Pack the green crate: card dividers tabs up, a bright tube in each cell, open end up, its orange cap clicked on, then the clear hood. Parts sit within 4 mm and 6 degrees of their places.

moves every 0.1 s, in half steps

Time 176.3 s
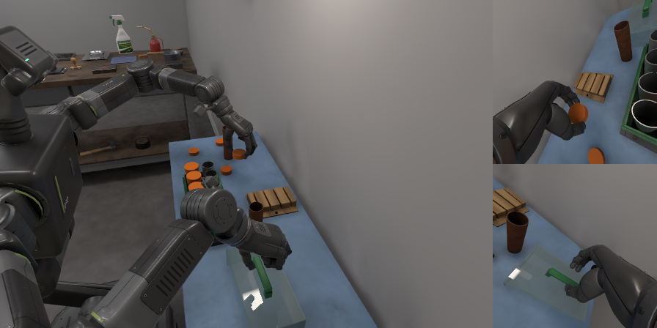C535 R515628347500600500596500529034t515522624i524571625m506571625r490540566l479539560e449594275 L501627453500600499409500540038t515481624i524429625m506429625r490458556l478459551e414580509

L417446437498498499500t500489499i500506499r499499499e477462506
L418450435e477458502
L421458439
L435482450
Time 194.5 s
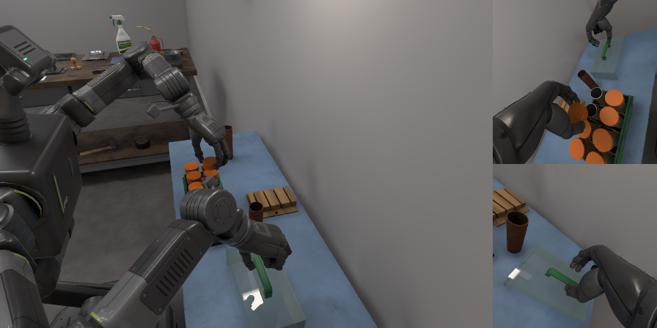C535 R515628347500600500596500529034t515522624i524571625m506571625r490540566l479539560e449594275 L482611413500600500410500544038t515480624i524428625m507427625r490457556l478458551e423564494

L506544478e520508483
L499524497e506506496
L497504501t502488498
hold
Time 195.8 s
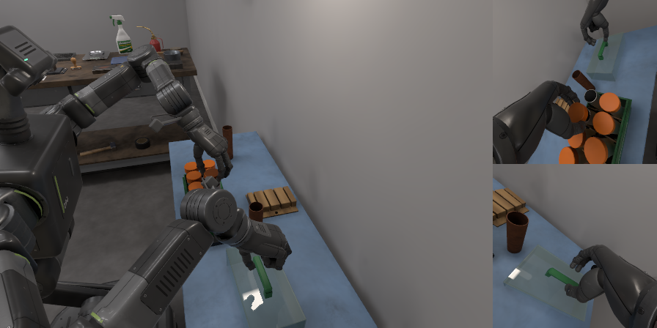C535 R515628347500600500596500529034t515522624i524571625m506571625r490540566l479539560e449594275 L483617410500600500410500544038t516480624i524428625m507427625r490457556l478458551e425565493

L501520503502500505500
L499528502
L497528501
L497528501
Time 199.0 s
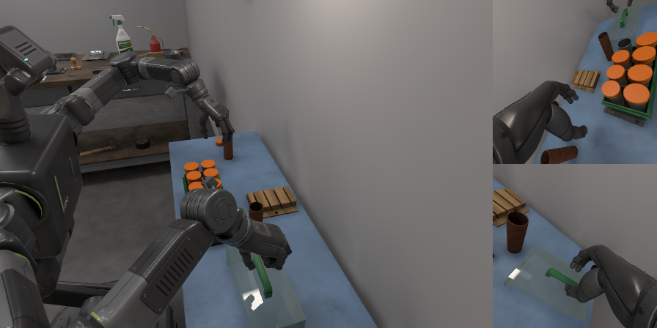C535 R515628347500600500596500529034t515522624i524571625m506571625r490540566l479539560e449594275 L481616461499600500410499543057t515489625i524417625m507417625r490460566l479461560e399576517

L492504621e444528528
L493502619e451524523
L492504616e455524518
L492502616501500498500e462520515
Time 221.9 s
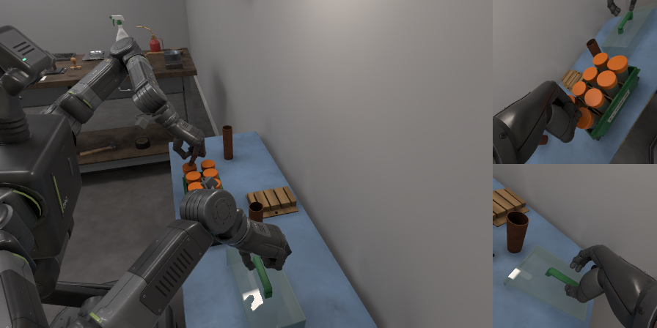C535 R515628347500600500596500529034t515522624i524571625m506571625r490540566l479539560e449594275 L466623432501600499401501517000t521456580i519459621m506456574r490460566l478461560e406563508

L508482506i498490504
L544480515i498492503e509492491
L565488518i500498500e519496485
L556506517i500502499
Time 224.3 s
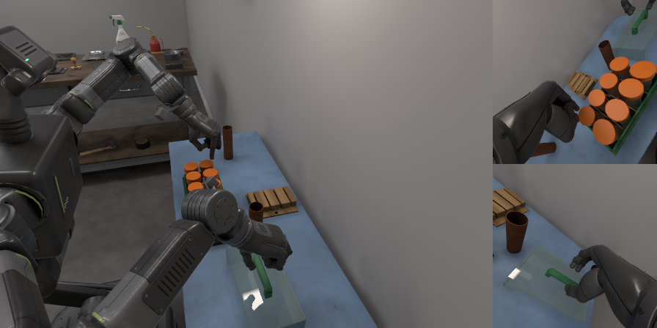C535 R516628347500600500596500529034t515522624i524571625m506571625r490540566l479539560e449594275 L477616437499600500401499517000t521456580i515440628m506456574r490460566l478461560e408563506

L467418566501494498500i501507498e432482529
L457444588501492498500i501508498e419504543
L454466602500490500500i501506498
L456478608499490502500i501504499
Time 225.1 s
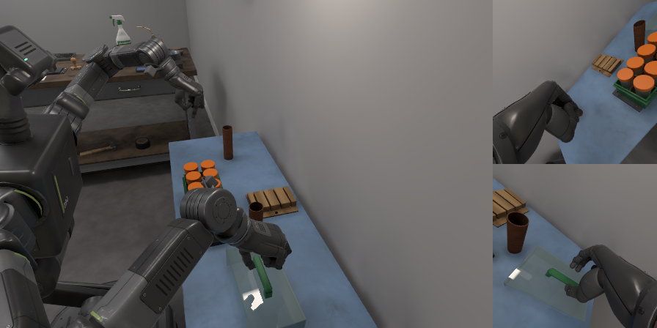C535 R515628347500600500596500529034t515522624i524571625m506571625r490540566l479539560e449594275 L461602476500600499400500504000t521456580i517452624m506456574r490460566l478461560e376572522

L463498584502492501500
L474512563502492501500i500502500
L485514535
hold
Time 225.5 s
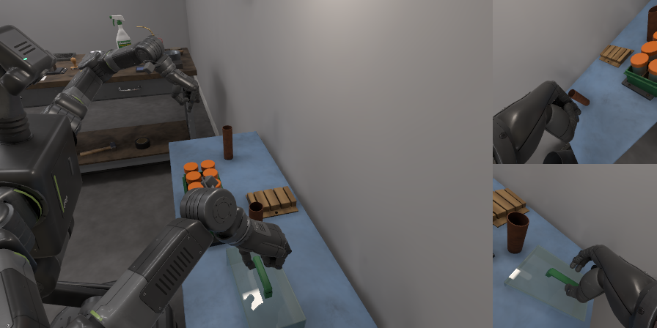C535 R515628347500600499596500529034t515522624i524571625m506571625r490540566l479539560e449594275 L456604488500600500400500500000t521456580i517453624m506456574r490460566l478461560e367579524

Li500499500
hold
hold
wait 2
L499498497
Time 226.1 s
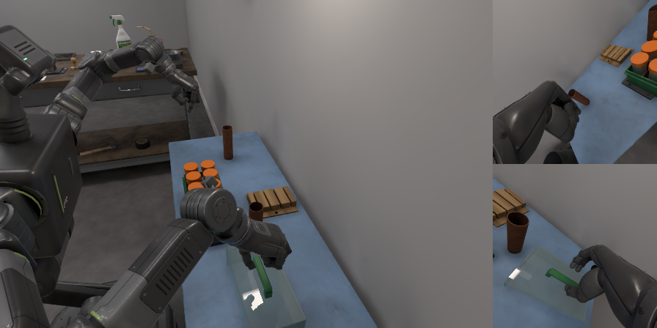C535 R515628347500600499596500529034t515522624i524571625m506571625r490540566l479539560e449594275 L456604488500600500400500500000t521456580i517452624m506456574r490460566l478461560e366579524

hold
hold
hold
R498520499502502501500
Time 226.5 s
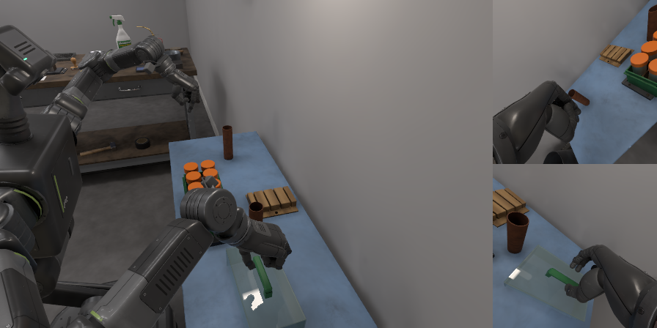C535 R515628347500600499596500529034t515522624i524571625m506571625r490540566l479539560e449594275 L456604487500600500400500500000t521456580i517452624m506456574r490460566l478461560e367579524

R498542499
R499554497
R499546497
R498528499
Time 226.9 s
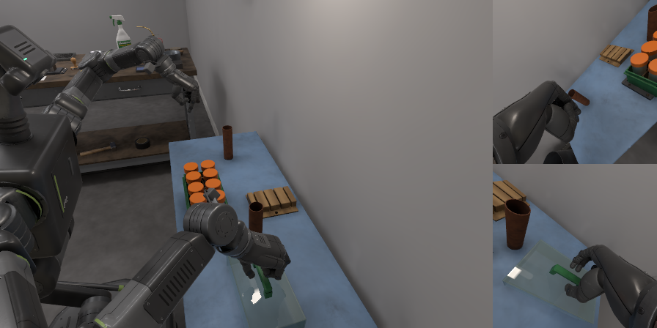C535 R515637347500600500596500528034t515522624i524571625m506571625r490540566l479539560e448597274 L457604487500600500400500500000t521456580i517452624m506456574r490460566l478461560e367579524

hold
hold
R498498499t500502500i500498500m500498500
Rt500508500i500493500m500492500
Rt500511500i500489500m500489500
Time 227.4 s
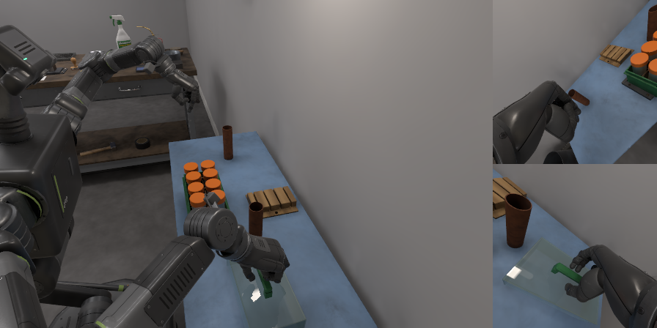C535 R515639347500600500596500528028t515525624i524568625m506568625r490540566l479539560e448597274 L456604487500600500400500500000t521456580i517452624m506456574r490460566l478461560e367579524

Rt500510500i500489500m500489500
Rt500503499i500499499m500498499r500500499
Rt501511496i499496498m500495497r500500497l500501498
Rt503523491i498491496m499491495l500500497
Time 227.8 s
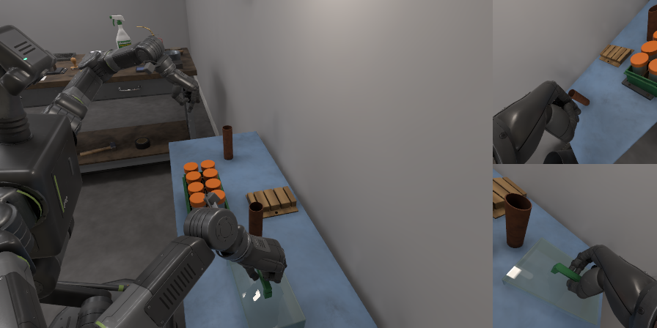C535 R515639347499600500596500528013t515533623i524561624m506561625r490540565l479539559e448597274 L456604487500600500400500500000t521456580i517452624m506456574r490460566l478461560e367579524

Rt503527489i498487496m499487494r500500497
Rt503525489r500500497l501500497
Rt503525489i498486495m500486494r500500497
Rr500500497l501501498
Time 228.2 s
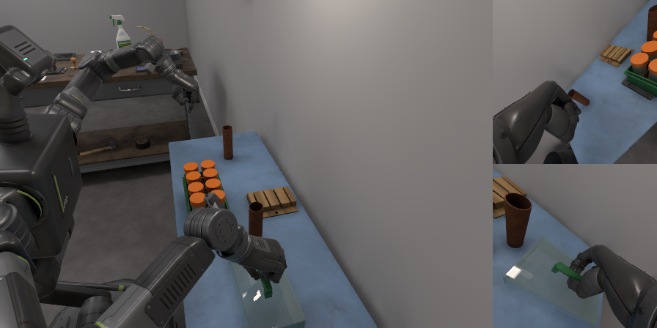C535 R515639347500600500596500528010t515535623i523560625m506560624r490540561l479539555e448597274 L457604487500600500400500500000t521456580i517452624m506456574r490460566l478461560e367579524

Rr500500497l500500498
hold
Rr500501497l500501498
R497482501
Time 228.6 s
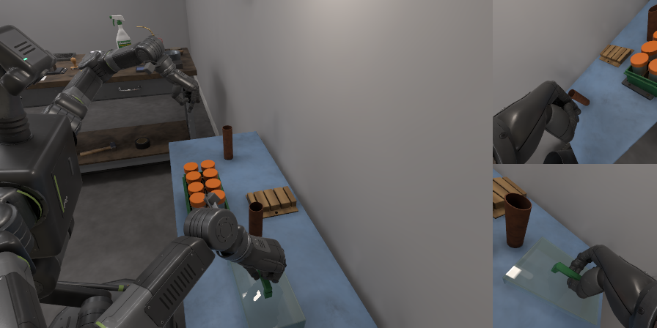C535 R515639347500600500596500528010t516535623i523560625m507560625r490540558l479540553e448597274 L457604487500600500400500500000t521456580i517452624m506456574r490460566l478461560e367579524

R497456501
R498424499r500501499l500501499
R498398499
R497384501
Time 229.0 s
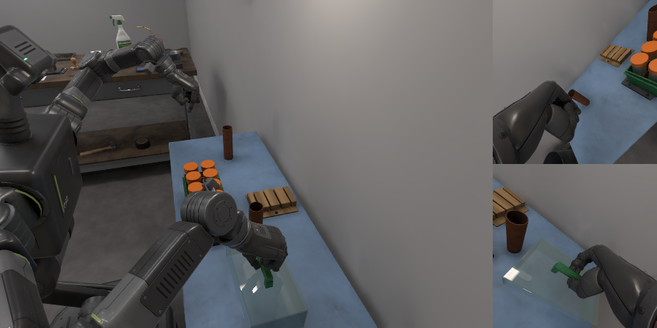C535 R515627347500600500596500528010t516535623i523560625m507560625r490541557l478541551e449594275 L456604487500600500400500500000t521456580i517452624m506456574r490460566l478461560e367579524

R496378505r499501499e514458516
R487388518
R473400540
R459424565
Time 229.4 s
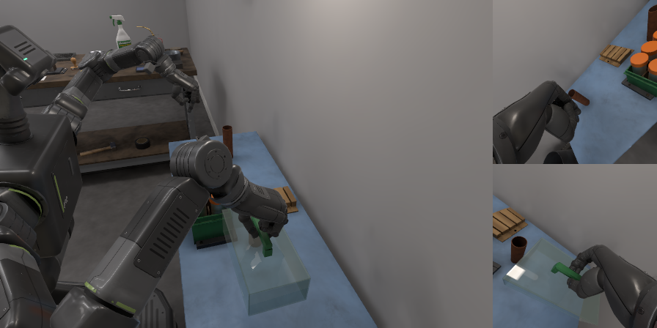C535 R514607349500600500596500528010t516535623i523560625m507560625r490542556l478541551e453586280 L456604487500600500400500500000t521456580i517452624m506456574r490460566l478461560e367579524

R450450584
R442470596500502500500
R440478600
R438480599e537462569
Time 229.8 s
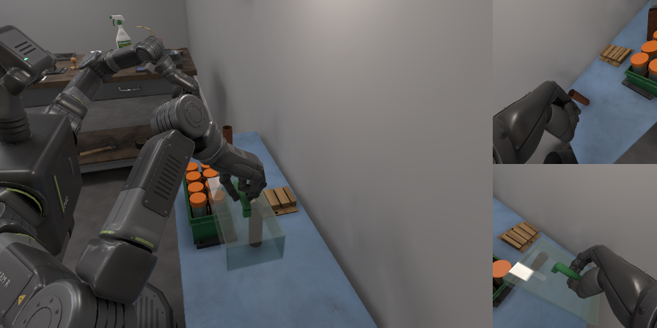C535 R503598369500600500596500527010t516535623i523560625m507560625r490542556l478541551e461579291 L457604487499600500400499500000t521456580i517452624m506456574r490460566l478461560e367579524

R438482599500502500500e533460574
R439482597e528458579
R439480597
R441480598
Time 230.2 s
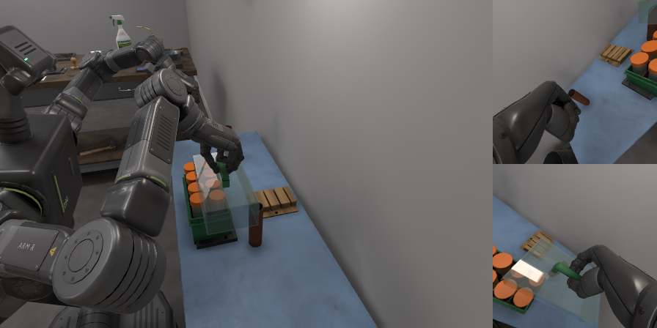C535 R491595388500600500596500526010t516535623i523560625m507560625r490542556l478541551e467571307 L456604488499600500400499500000t521456580i517452624m506456574r490460566l478461560e367579524

R441480598502502501500
R440486595
R440496595e496452594
R451516576e492462574
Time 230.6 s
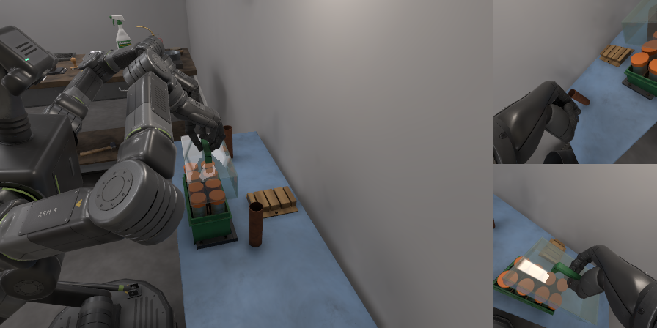C535 R480592409499600500597501525010t516535623i523560625m507560625r490542556l478541551e469563326 L456604488500600500400500500000t521456580i517452624m506456574r490460566l478461560e367579524

R469536545e499488544
R487540518
R497522501
R499504497
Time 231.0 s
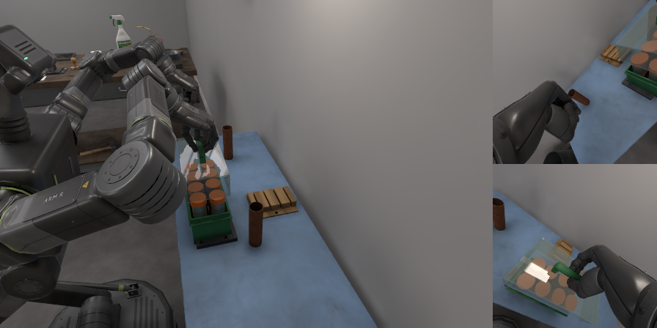C535 R476599415499600500597501525010t516535623i523560625m507560625r490542556l478541551e469563332 L457604488500600500400500500000t521456580i517452624m506456574r490460566l478461560e367578524

hold
hold
hold
hold
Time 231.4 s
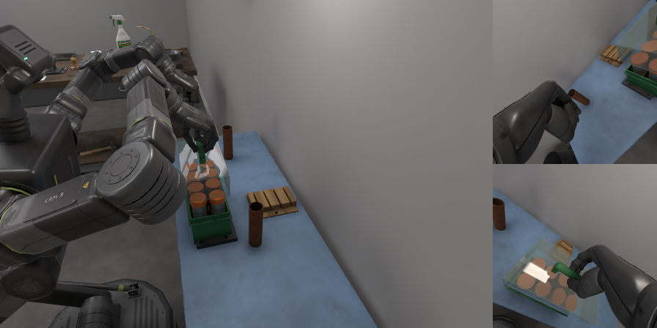C535 R476599415499600500597500525010t516535623i523560625m507560625r490542556l478541551e469563332 L456604488500600500400500500000t521456580i517452624m506456574r490460566l478461560e367579524

R500496496
R501498494
hold
Rt502525490r500501500
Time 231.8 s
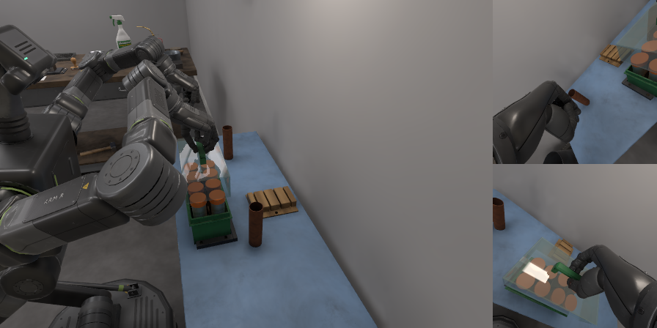C535 R476599415499600501597500525010t516535623i523560625m507560625r490542556l478541551e469563331 L456604488500600500400500500000t521456580i517452624m506456574r490460566l478461560e367579524

hold
hold
R497516496
R496536494501498498500
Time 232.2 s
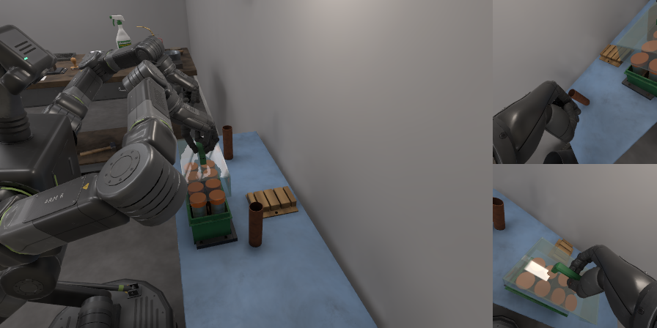C535 R476600415499600501597500525010t516535624i523560625m507560625r490543556l478541551e470563331 L456604488500600500400500500000t521456580i517452624m506456574r490460566l478461560e367579524

R496552494
R497554496
R496544498
R496534498
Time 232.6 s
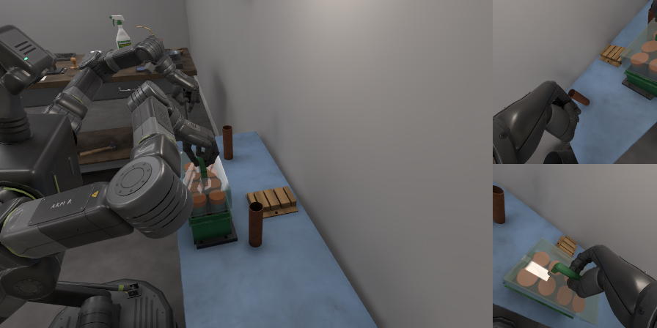C535 R476610414500600501596500526010t516535624i523560625m507560625r490543556l478541551e472568331 L456604488500600500400500500000t521456580i517452624m506456574r490460566l478461560e367579524

R499522497
R499518497
R499508497
hold
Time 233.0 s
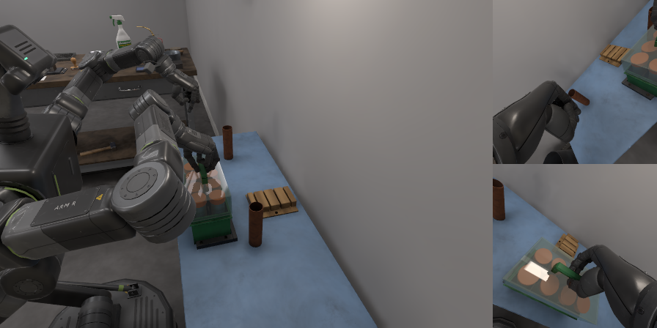C535 R476615414500600501596500526010t516535624i523560625m507560625r490543556l478541551e472571331 L456604488500600500400500500000t521456580i517452624m506456574r490460566l478461560e367579524

hold
R499504497
R499514497501500503500t501519492i499490496m498490495
R499512497t500507498i500496499m499496499
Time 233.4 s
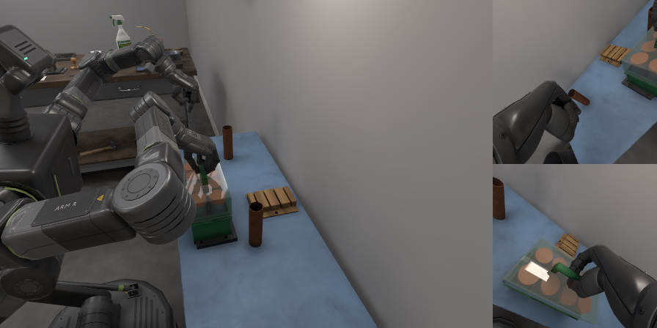C535 R476617415499600501596500526011t515534624i524560625m507560625r490543556l478541551e473572330 L456604488500600500400500500000t521456580i517452624m506456574r490460566l478461560e367579524

Rt500499500i500501500m501500500
Rt500499500i499502500m501501500
Rt500499500i499502500m501502500
Rt500499500i500502500m500502500
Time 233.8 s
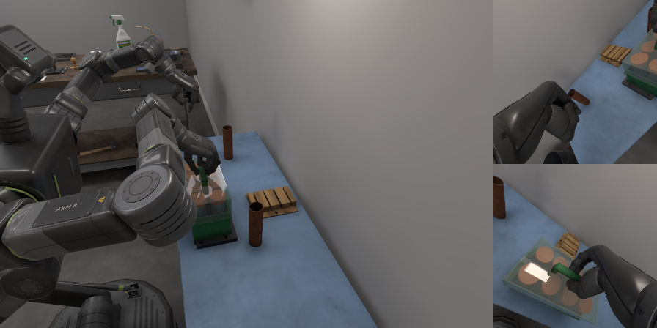C535 R476617415499600501596501526016t515532624i523562625m508562625r490543556l478541551e473572330 L456604488500600500400500500000t521456580i517452624m506456574r490460566l478461560e367579524

Rt500494500i500505500m500506500r500499501l500499501
Rt500493500i500506500m499506500r500498504l501498503
Rm499505500r500499503l501498505
Rr500499507
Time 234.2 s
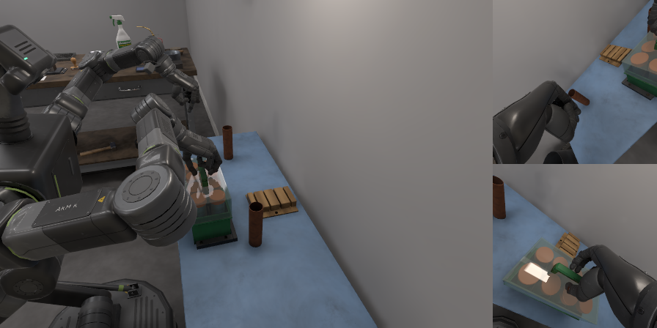C535 R476617415499600501596501526028t515525624i523568625m507569625r490541560l479539555e473572330 L456604488500600500400500500000t521456580i517452624m506456574r490460566l478461560e367579524

hold
Rr500499505l500500502
Rr500500502
Rr500500501l500500502
hold
Rl500500502
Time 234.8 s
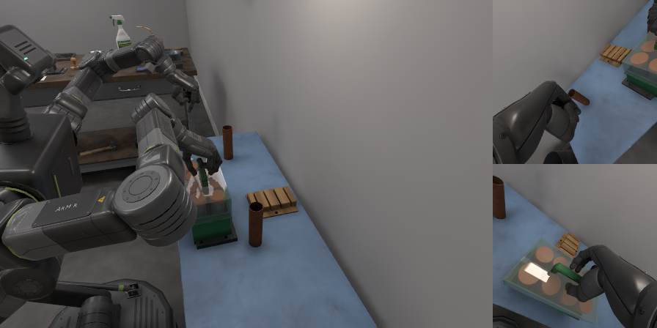C535 R476617415499600501596501526029t515525624i523568625m507569625r490540566l478539558e473572330 L456604488500600500400500500000t521456580i517452624m506456574r490460566l478461560e367579524

R499484497
R500458496
R505438476500498500500t500493500i500507500m500507500l501500500
R514434440500494500500t500489500i500512500m500511500
